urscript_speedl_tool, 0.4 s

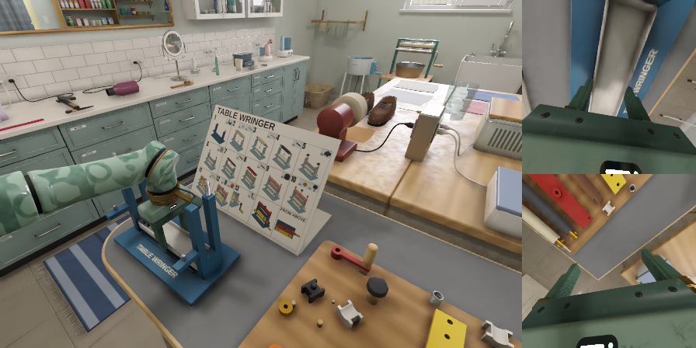R 516 232 241, 0 100 -1, -36 1 93, 110. L -215 471 443, -2 100 1, -59 -1 -81, 55. Base. Head 8 33. Camera 520, 0 55 84, 100 0 0

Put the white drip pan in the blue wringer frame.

speedl(in_tool([0.000, 0.000, 0.000, 0.00, 0.00, 0.00]), a=5) # right
rq_move(0) # right
speedl(in_tool([-0.001, 0.000, 0.009, 0.00, 0.04, 0.00]), a=5) # left
rq_move(150) # left
set_base([0.000, 0.000, 0.000])
set_head([0.00, 0.00])
